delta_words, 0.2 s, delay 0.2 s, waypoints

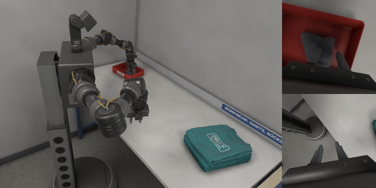R 14 775 956, -6 94 34, 98 0 18, 39. L -28 1002 1979, 13 96 24, 71 8 -70, 48. Base. Camera 1046, 3 53 84, 100 -6 0

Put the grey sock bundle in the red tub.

R right 0 L left 2 up 23 away 1 tipaway 1 tipleft 1 B500500500
